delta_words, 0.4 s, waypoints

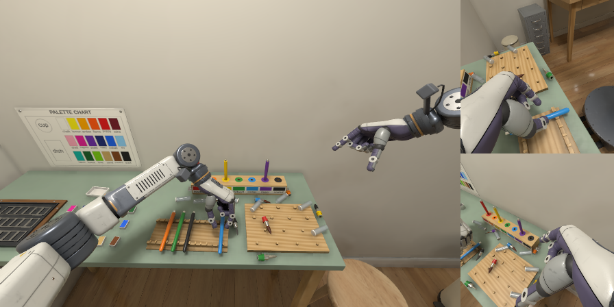R 336 298 445, -56 79 -25, -30 9 95, 72, tips 15 -12 123, 15 106 124, 6 44 74, -10 40 66, -21 39 60. L -27 487 366, -1 91 -42, -100 0 3, 11, tips 15 -29 124, 15 -65 126, 6 -43 74, -10 -40 66, -21 -40 59. Base. Camera 559, 0 55 84, 100 0 0

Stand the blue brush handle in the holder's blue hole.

R right 0 close 1t500500500i500500500m500500501r500500500l500500500 L left 1 down 42 away 1 tipnear 5 tipleft 1 close 1t500501500i500500500m500500500r500500500l500500499 B500500500
